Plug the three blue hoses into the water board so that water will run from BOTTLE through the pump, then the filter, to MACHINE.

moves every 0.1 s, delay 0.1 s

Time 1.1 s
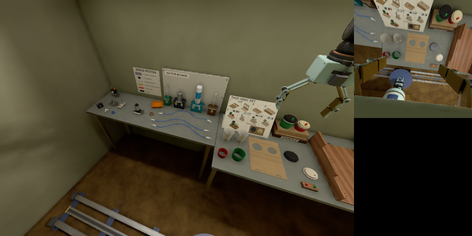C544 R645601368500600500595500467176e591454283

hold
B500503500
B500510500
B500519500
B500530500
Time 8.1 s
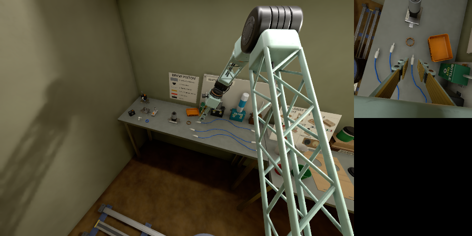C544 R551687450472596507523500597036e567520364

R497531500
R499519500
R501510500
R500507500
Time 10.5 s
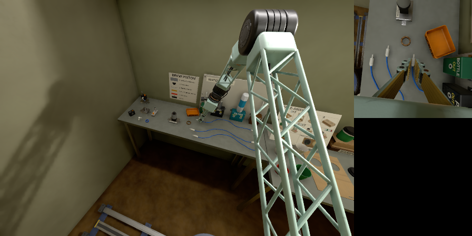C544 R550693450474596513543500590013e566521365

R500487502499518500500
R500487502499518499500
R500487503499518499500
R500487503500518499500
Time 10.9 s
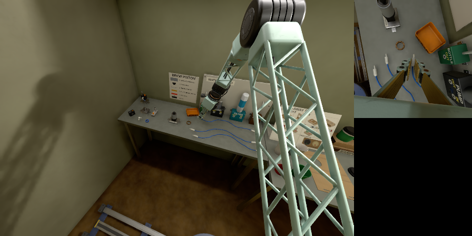C544 R551687451478596518566500575013e564515362

R501487504500519500500
R502487505500519500500
R503490507500518500500
R502492509500518499500
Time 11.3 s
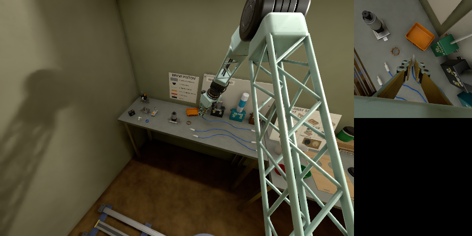C544 R551682453484596524584501554013e561510358

R503495511500518499500
R503499512500519499500
R504503512501519499500
R503505512501519499500
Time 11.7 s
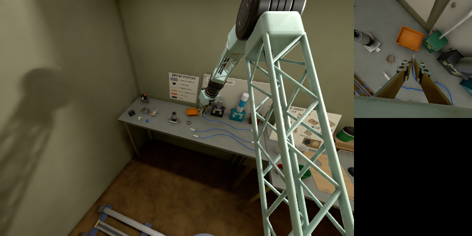C544 R552680458491596526596501529013e557509358

R503507512501519499500
R503507510500519500500
R503508510501519500500
R504509510501519499500
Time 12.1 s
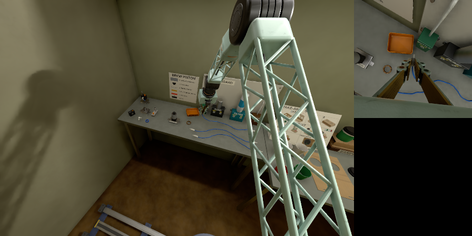C544 R554683462499596528600501501013e554512361

R504509509501518499500
R503509509500518499500
R502508507500516499500
R502506506501512499500
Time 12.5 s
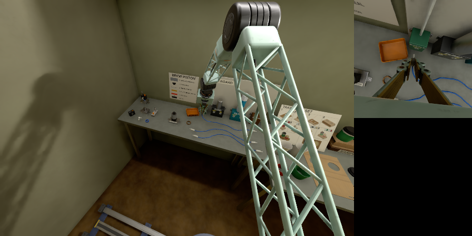C544 R555687466507596527597500475013e551518364

R502502503501507499500
R501501501
hold
hold
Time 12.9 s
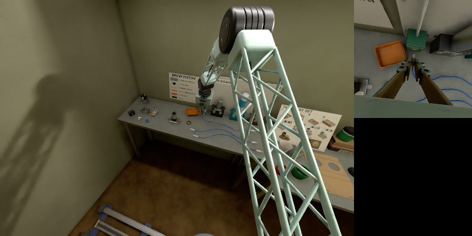C544 R556688468510596527594499466013e549520365

hold
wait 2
R502501506500500501500
R504501512
R504502513499500501500
